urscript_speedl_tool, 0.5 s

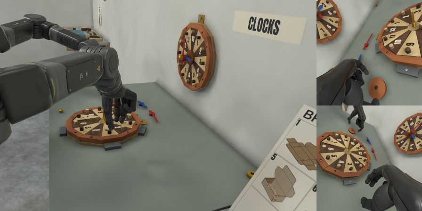R -104 333 650, 0 100 0, 31 0 95, 33, tips 15 23 124, 23 71 126, 6 71 125, -10 40 66, -21 39 60. L -192 414 1063, 0 100 0, -95 0 32, 43, tips 15 -7 118, 15 -86 120, 6 -43 75, -9 -41 66, -22 -40 59. Base. Camera 455, 2 39 92, 100 -5 0

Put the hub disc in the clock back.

speedl(in_tool([0.001, 0.001, 0.000, 0.00, 0.00, 0.00]), a=5) # right
rq_move(167) # right
set_thumb([0.000, 0.000, 0.000]) # right
set_index([0.000, 0.000, 0.000]) # right
set_middle([0.000, 0.000, 0.000]) # right
set_ring([0.000, 0.000, 0.000]) # right
set_little([0.000, 0.000, 0.000]) # right
speedl(in_tool([-0.002, 0.002, 0.036, -0.02, 0.00, 0.00]), a=5) # left
rq_move(141) # left
set_thumb([0.000, 0.000, 0.000]) # left
set_index([0.000, 0.000, 0.000]) # left
set_middle([0.000, 0.000, 0.000]) # left
set_ring([0.000, 0.000, 0.000]) # left
set_little([0.000, 0.000, 0.000]) # left
set_base([0.000, 0.000, 0.000])
